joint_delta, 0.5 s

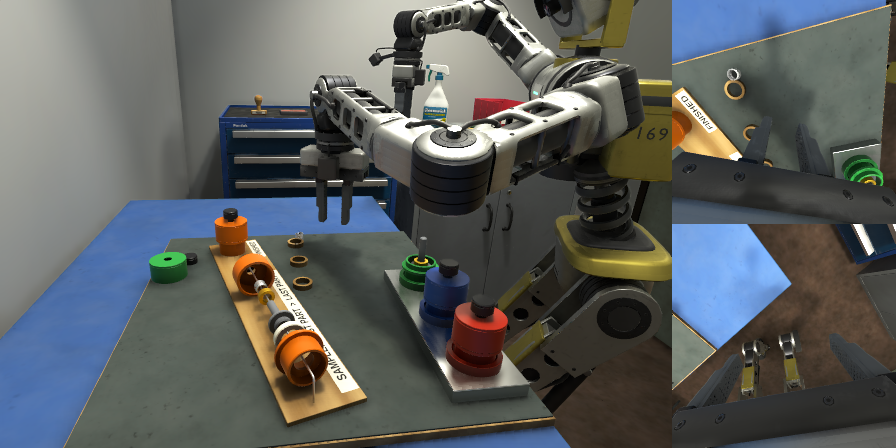R joints 137 38 -123 110 -56 79 -122, 391 -157 1045, 0 0 -100, 0 -100 0, 110. L joints 68 51 -62 105 80 -103 -41, 436 245 910, -1 0 -100, -100 0 1, 31. Torso joints 371. Base. Camera 218 941 1170, 28 -89 -35, -95 -30 3

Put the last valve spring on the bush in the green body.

L516345462273423546423500 B500500500
